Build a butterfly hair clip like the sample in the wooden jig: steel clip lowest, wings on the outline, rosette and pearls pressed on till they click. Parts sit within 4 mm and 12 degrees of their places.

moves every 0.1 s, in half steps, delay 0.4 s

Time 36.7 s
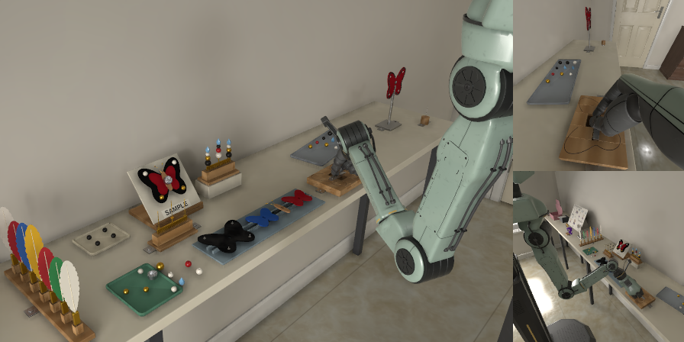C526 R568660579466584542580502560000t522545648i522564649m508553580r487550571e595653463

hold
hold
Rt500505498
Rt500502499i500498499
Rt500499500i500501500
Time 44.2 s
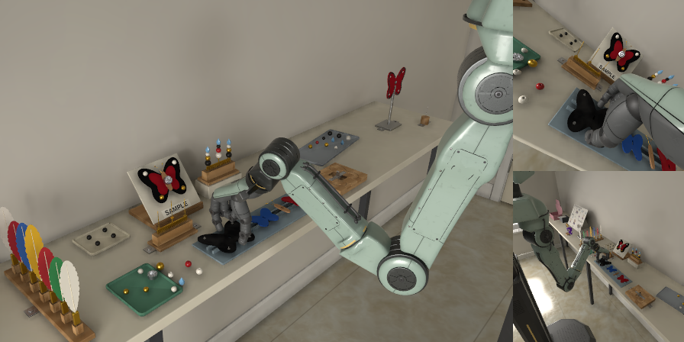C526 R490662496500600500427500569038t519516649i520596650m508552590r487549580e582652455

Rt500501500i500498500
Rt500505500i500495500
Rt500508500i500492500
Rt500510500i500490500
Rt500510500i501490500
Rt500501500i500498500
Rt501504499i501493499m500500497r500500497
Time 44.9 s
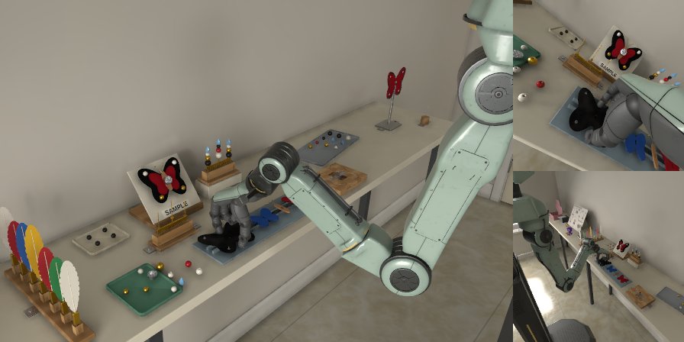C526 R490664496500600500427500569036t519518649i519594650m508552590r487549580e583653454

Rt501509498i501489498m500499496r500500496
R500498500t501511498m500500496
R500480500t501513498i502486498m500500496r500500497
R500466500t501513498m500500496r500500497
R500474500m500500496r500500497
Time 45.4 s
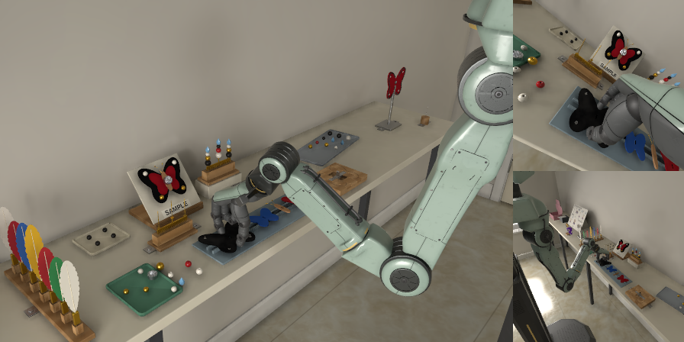C526 R490663497500600500427500569027t519524649i520588650m508552589r487549579e583653454

R500490500m500500496r500500497
Rm500500496r500501497
hold
Rm500501497r500501497
R500494500
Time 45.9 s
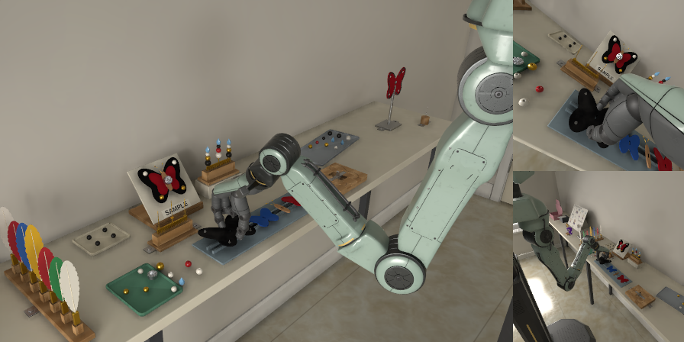C526 R490658496500600500427500569024t520526649i520585650m508552581r487549573e581652455

R500484500e502484499
R500474500m500501499r499502499e504470499
R500464500e504462499
R500456500e498460501
R500448500e494458502
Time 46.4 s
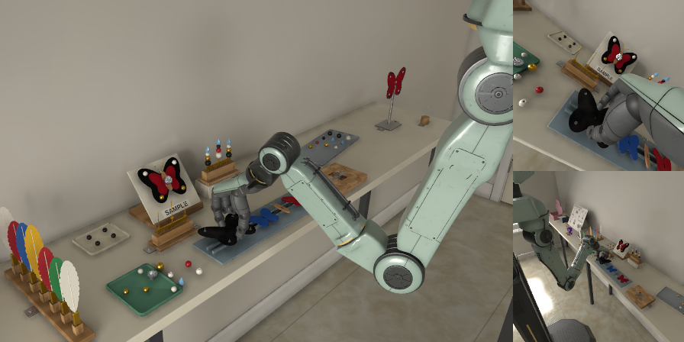C526 R490658496500600500427500569024t520525649i520585650m508553576r487550569e580652456

R500452500e497458502
R500456500e498458501
R500458500e500458500
R500458500e500458500
R500458500e500458500
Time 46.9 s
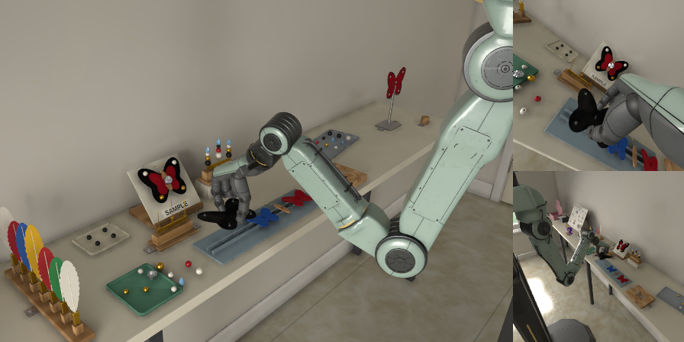C526 R490646496500600500427500569025t520525649i520585650m508554576r486552568e580642456

R500460500e502460499
R500460500e500460500
R500458500e500460500
R500458500e500460500
R500462500e502460499
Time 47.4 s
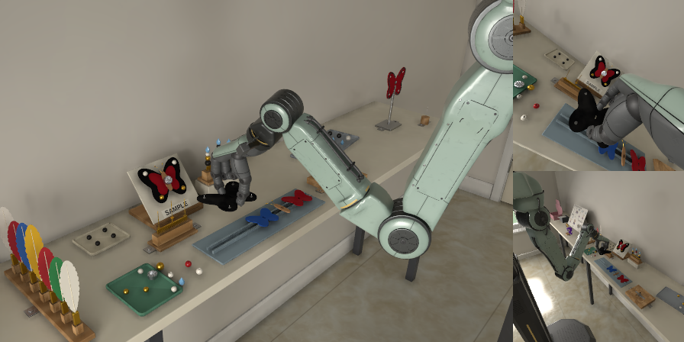C526 R490634496500600500427500569025t520525649i520585650m508554576r486552568e579630456

R500462500e502460499
R500458500e500460500
R500458500e500460500
R500460500e502460499
R500462500e502460499
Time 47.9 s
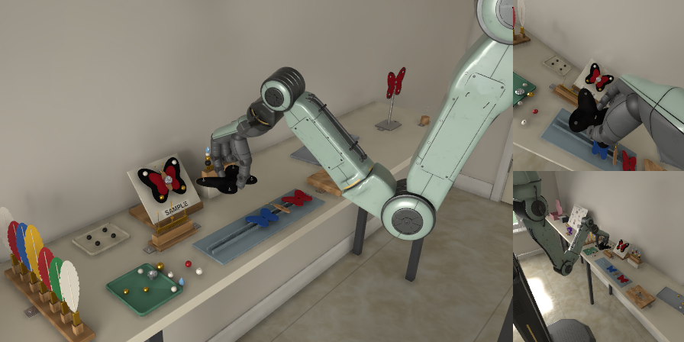C526 R490623496500600500427500569025t520525649i520585650m508554576r486552568e579619456

R500464500e504460499
R500472500e508460497
R500482500e508474497
hold
hold
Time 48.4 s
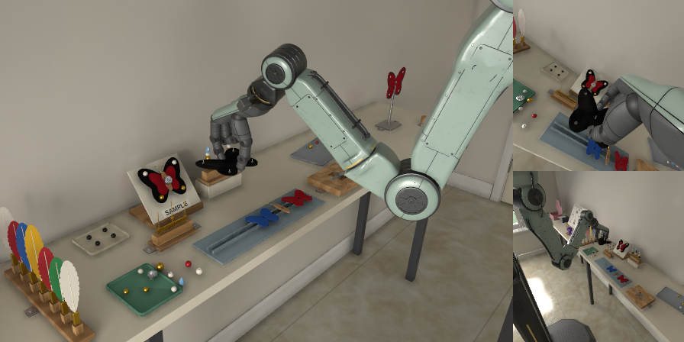C526 R490613496500600500427500569025t520525649i520585650m508554576r486552568e579608456

hold
hold
hold
R506500505
R512504514
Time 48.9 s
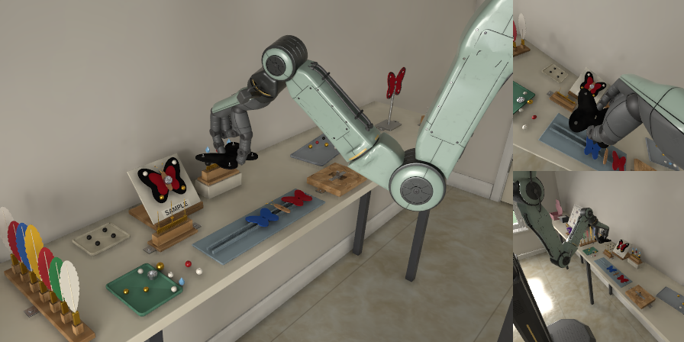C526 R490609496500600500427500569025t520525649i520585650m508554576r486552568e581602455

R528514529
R542524546
R558530562
R567534571
R569536574
R569538574
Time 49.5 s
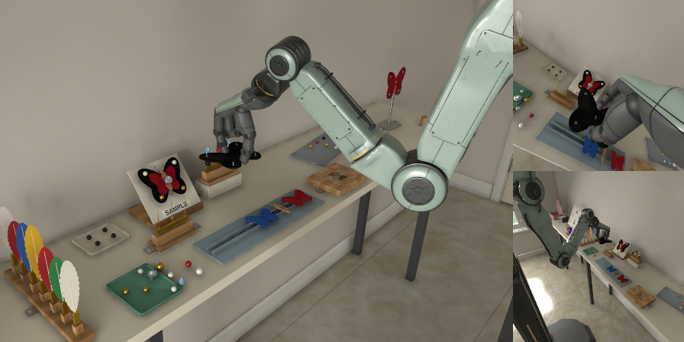C526 R492609499500600500427500569025t520525649i520585650m508554576r486552568e583602455

R569538574
R569538574
R569538574
R569538574502500499500
R569536574
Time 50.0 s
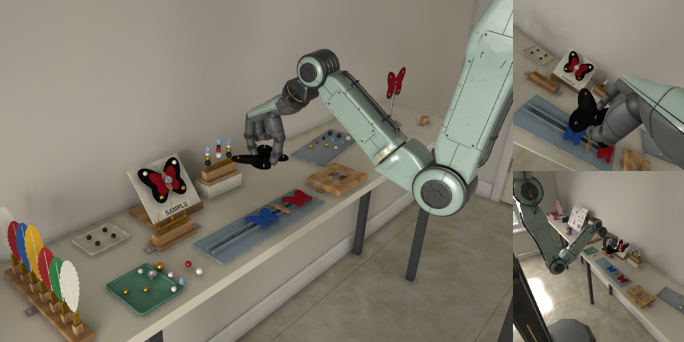C526 R511620519499600499427500569025t520525649i520585650m508554576r486552568e594604454

R567536575
R567538575
R569538574
R569538574502500499500
R569536574
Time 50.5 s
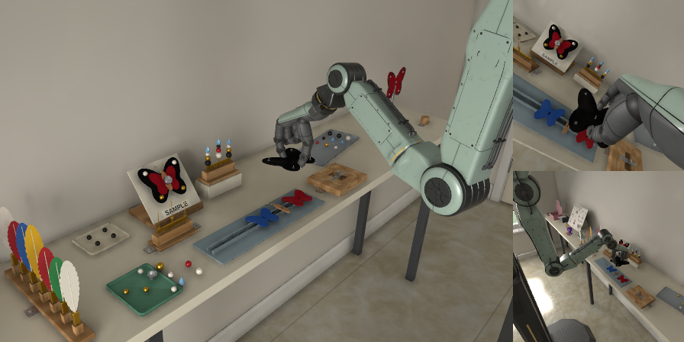C526 R528629537500600499427500568025t520525649i520585650m508554576r486552568e598604454

R569536574
R567536575502500499500
R562536567
R556534559
R545530547
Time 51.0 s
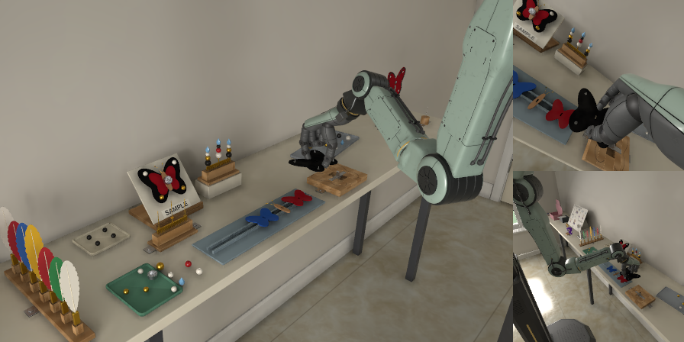C526 R549641559499600499427500568025t520526649i520585650m508554576r486552568e598603462

R532526536
R519524521
R507522507502500499500
R501512502
hold
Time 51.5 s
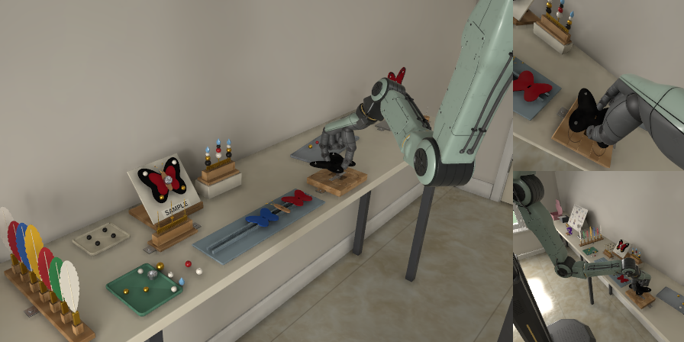C526 R566651576500600499427500568025t520526649i520585650m508554576r486552568e599601475

hold
R499500498
hold
hold
R500502500
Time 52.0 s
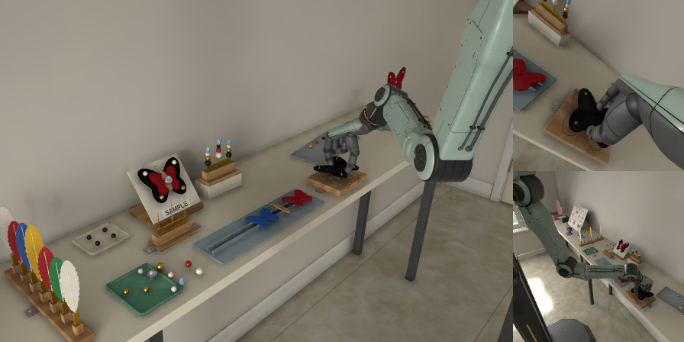C526 R568655579500600500427500568025t520526649i520585650m508554576r486552568e600600477

R500506500
R499510498
R499510498
R500510500
R500510500
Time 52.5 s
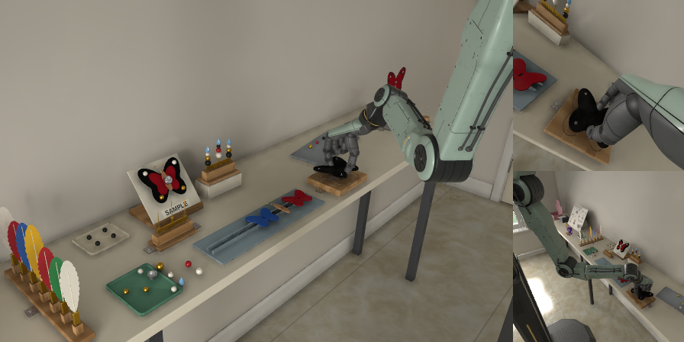C526 R568656579500600500427500568025t520526649i520585650m508554576r486552568e600600477

R500510500
R500508500
R500508500
hold
hold
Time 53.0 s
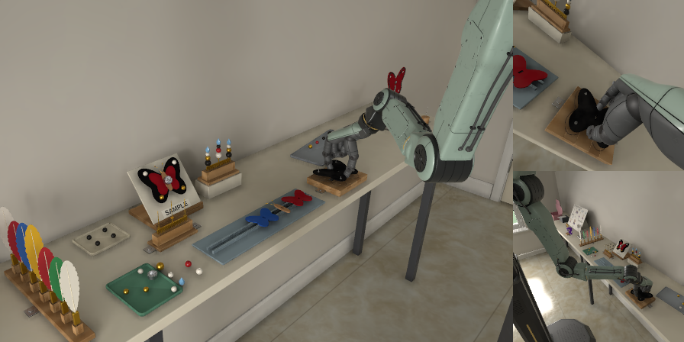C526 R568658579500600500427500568025t520526649i520585650m508554576r486552568e600600477

Ri501488497
Rt501509498i501492498m500499503r501499502
Rt500501499i500500499m500499507r501499506
Rt500496500i500506500m500497510r500497510
Rt500496500i500506500m500499509r500497508
Rt500496500i500506500m500501507r500499505
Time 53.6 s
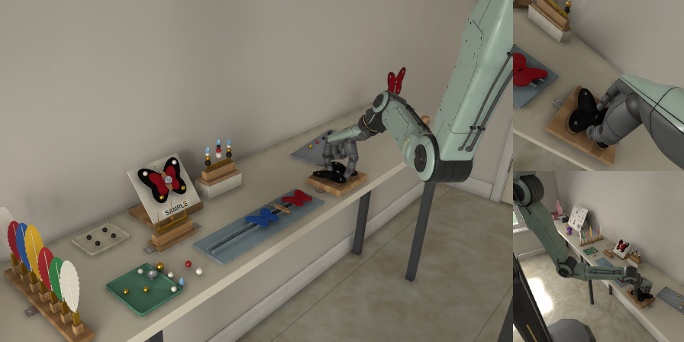C526 R568660579500600500427500568025t520525649i520585650m508554576r486552568e600600477

Rr500500502
Rt500499500
R500498500i500500501r500500501
R500482500
R497466495i500499500
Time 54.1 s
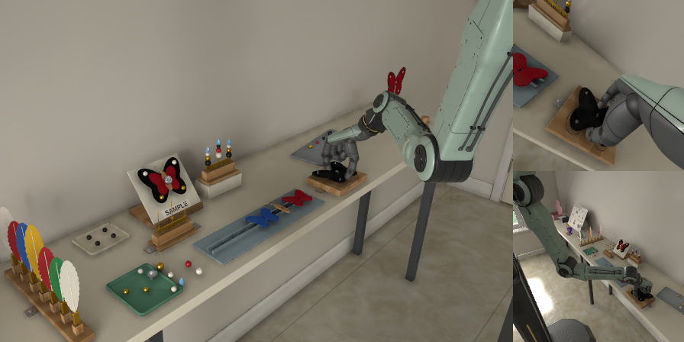C526 R568660579500600500427500568030t520522649i520590650m508551587r486548578e600600476

R479464478
R460472457
R443482440500502500500i500499500
R435492428
R431498426
